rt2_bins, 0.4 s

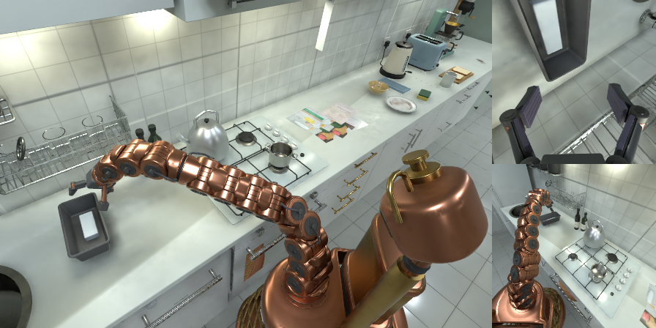R 813 -75 1086, 66 -4 -75, 65 52 55, 87. Camera 267 476 1833, 4 -72 -69, -99 -11 5

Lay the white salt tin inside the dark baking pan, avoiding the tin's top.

1 128 128 128 128 128 128 25
